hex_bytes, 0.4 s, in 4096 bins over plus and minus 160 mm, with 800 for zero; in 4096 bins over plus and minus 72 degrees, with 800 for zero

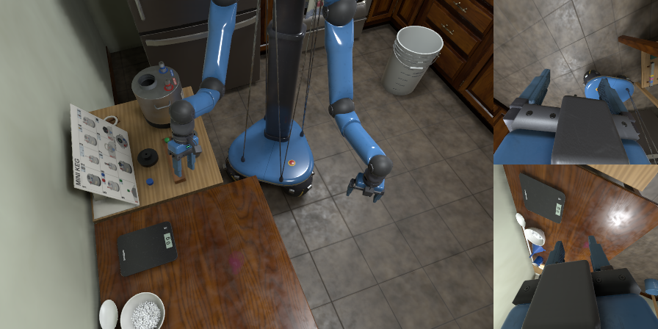R -243 955 577, -10 92 -37, 64 34 68, 48. L 429 1158 567, 0 100 0, -96 0 29, 94. Base. Camera 1250, -2 85 53, 100 3 0

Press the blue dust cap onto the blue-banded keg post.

BE1860AFF7D48A05F87CC800800800800800800000800800800
